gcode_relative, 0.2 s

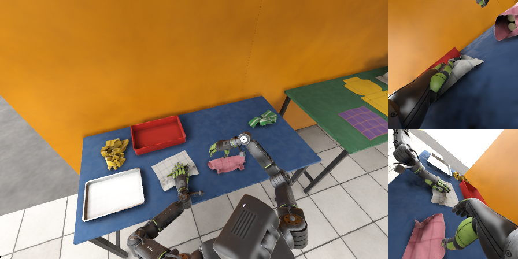R 573 -147 905, 7 21 -98, 35 91 22, 72, tips 15 3 124, 21 90 126, 4 90 125, -13 92 121, -27 91 109. L 554 102 770, 52 -6 -85, -85 6 -52, 30, tips 55 -104 74, 26 -143 97, 4 -153 102, -18 -145 97, -40 -123 85. Base. Camera -25 188 1909, 64 -19 -74, -30 -95 -2

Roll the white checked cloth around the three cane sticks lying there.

T1 G91 G1 X0.0 Y0.0 Z0.0 A0.0 B0.0 C0.0 S72.3
T2 G91 G1 X0.0 Y0.0 Z0.0 A0.0 B0.0 C0.0 S30.0
